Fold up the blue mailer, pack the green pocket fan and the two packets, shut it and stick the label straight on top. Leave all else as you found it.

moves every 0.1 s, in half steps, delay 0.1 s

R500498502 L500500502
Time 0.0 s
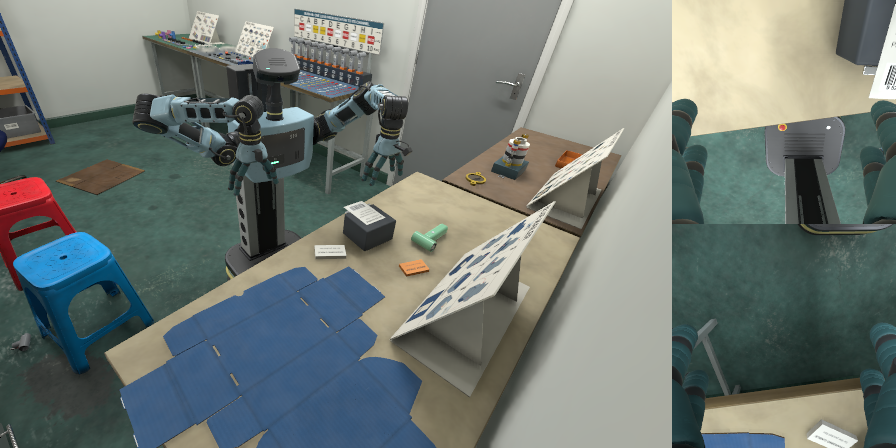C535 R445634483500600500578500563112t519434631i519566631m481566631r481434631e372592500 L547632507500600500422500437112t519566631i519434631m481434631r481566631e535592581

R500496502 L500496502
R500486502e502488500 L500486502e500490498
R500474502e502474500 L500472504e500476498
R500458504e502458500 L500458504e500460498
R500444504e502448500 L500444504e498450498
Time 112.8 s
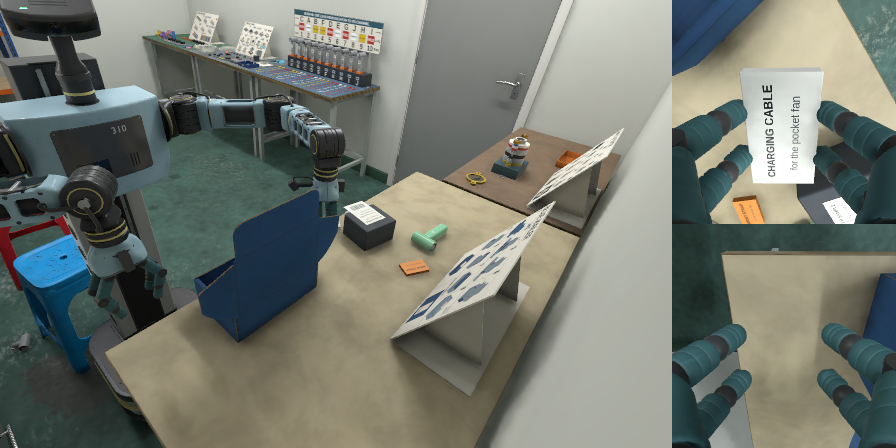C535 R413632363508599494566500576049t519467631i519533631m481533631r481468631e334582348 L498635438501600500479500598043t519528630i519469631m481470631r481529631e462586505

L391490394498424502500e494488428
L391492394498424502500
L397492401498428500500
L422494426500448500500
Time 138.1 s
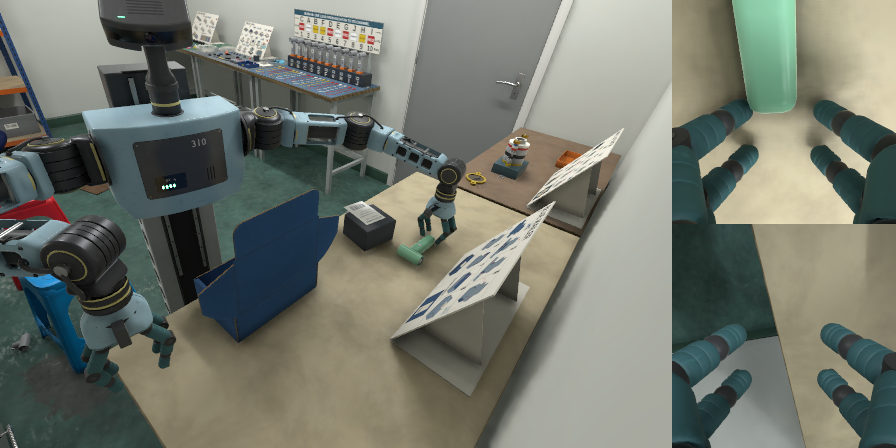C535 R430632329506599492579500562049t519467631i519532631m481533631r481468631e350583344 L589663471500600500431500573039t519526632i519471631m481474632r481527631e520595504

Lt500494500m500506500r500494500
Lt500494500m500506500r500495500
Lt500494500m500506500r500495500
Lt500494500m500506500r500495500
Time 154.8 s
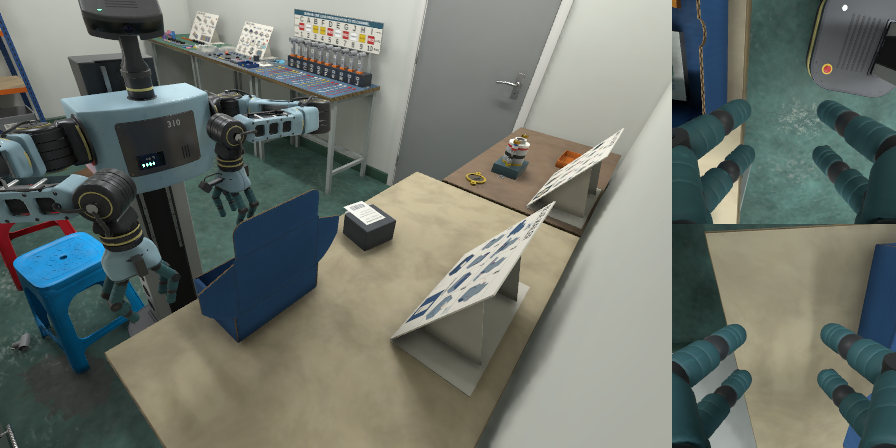C535 R419632363508599493569500573049t519467631i519532631m481533631r481468631e340583364 L441632439500600500417500555043t519530631i519470632m481470631r481529631e489585498

hold
hold
hold
hold
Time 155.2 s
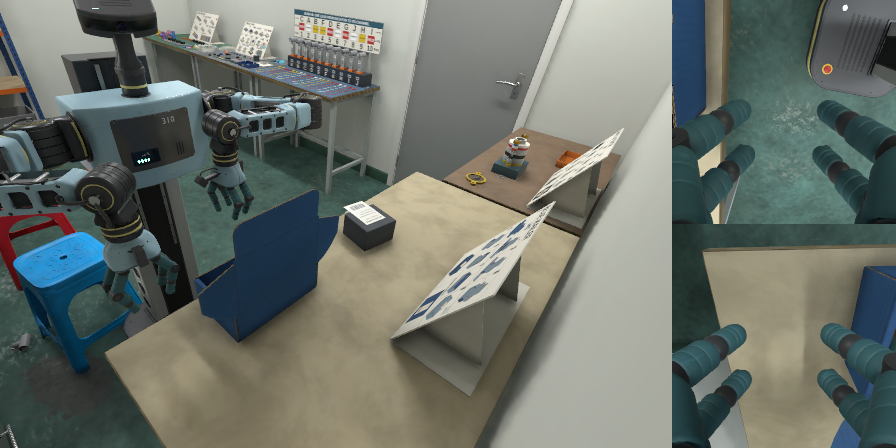C535 R418632366508599493567500574049t519467631i519532631m481533631r481468631e338583367 L439632443500600500416500554043t519530631i519470632m481470631r481529631e483585505

hold
hold
hold
hold
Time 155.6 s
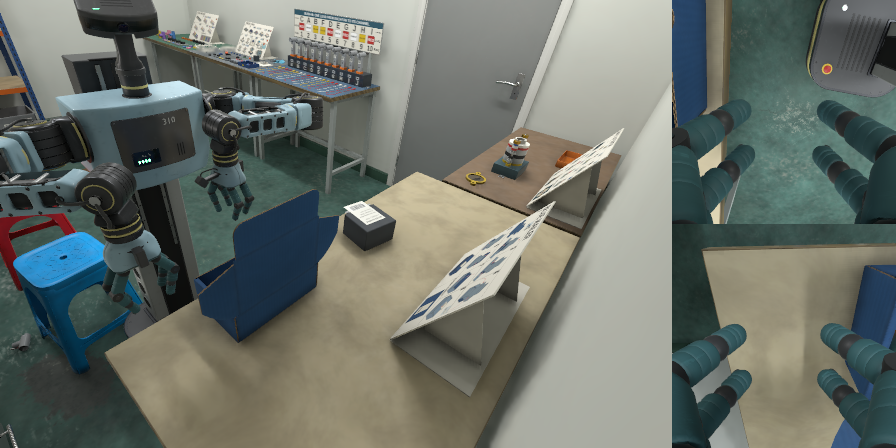C535 R418632366508599493567500574049t519467631i519532631m481533631r481468631e337583367 L438632443500600500416500554043t519530631i519470632m481470631r481529631e483584505

hold
L500500502
hold
hold
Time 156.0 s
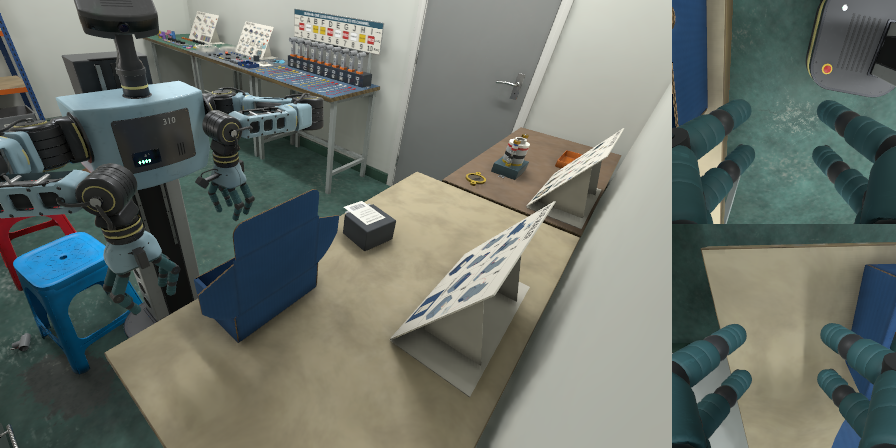C535 R418632366508599493567500574049t519467631i519532631m481533631r481468631e337583367 L439632443500600500416500554043t519530631i519470632m481470631r481529631e483584505

hold
hold
R510484501498472496500t500505500i500495500m500495500r500505500 L525494487502530498500t500497499i500505499m500505499r500496499
R520468499496446492500 L551490473502558494500t500490498i500516496m500515497r500485497
R528456497495422488500t500505500i500495500m500495500r500505500 L572486460504584492500t500496499i500507498m500506499r500494499
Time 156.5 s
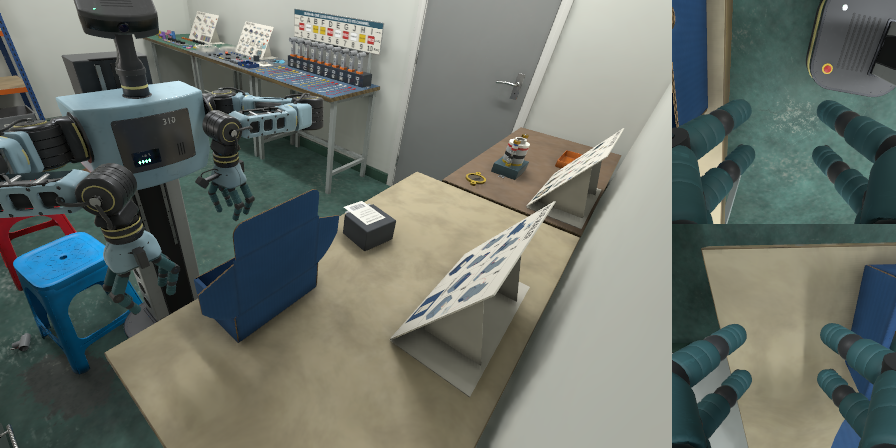C535 R418632366508599494566500575047t519468631i519532631m481532631r481468631e337583367 L439632443500600500417500556042t519529631i519471631m481471631r481529631e483585505

R532450496493412486500i500496499 L582486456505594490500t500489497i500517495m500516495r500483495
R534448496493408486500t500509498i500486497m500487497r500514497 L584484454507598490500t500503501i500494501m500494501r500505501
R534448496493408486500t500504499i500494499m500495499r500506499e512488503 L586484454505600490500i500492502m500493502r500507502
R534448496493408486500t500499500i500502500m500500501r500499500 L587484452505600490500t500506502e493490482
